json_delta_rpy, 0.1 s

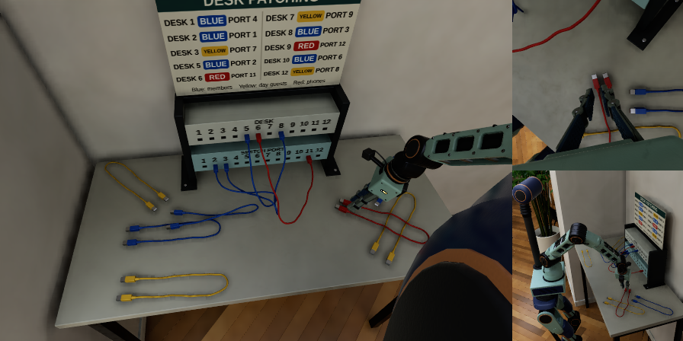R 513 -55 62, 15 27 -95, 88 -47 0, 19. Base. Camera -2 252 820, 64 -1 -77, 1 -100 2

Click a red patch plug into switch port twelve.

{"arm": {"position": {"x": -3.5, "y": -6.1, "z": -6.9}, "rotation": {"roll": -3.1, "pitch": 2.0, "yaw": -0.5}}}
